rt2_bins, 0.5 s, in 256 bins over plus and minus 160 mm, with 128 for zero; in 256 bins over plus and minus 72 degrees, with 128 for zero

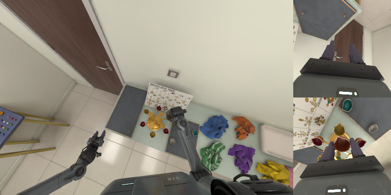R 336 -215 242, 0 -1 -100, -93 -38 0, 50. L 272 361 240, 67 0 -74, 0 100 0, 47. Base. Head -6 69. Camera 216 -6 1078, 36 -4 -93, -10 -99 0

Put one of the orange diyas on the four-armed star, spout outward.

0 158 168 134 128 128 134 148 128 128 128 128 128 128 127 128 128 128 128 128
